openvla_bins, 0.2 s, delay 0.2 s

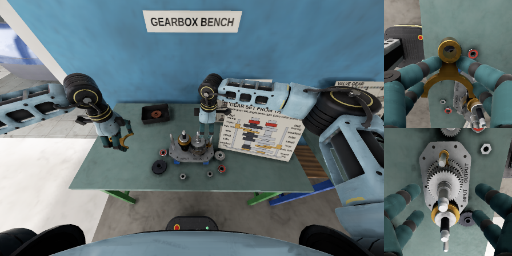R 60 4 588, -1 62 79, -2 79 -62, 62, tips 19 -39 131, 19 39 131, -19 39 131, -19 -39 131. L -265 46 486, 0 62 79, 0 -79 62, 15, tips 19 16 129, 19 -14 128, -19 -37 131, -19 38 131. Base. Head 0 52. Camera 728, 0 -62 -78

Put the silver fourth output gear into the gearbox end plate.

150 147 150 128 128 126 142 128 128 128 128 128 128 128 128 128 128 128 128 159 121 147 128 128 128 0 128 128 128 128 128 128 128 128 128 128 128 128 128 128 128 128 128
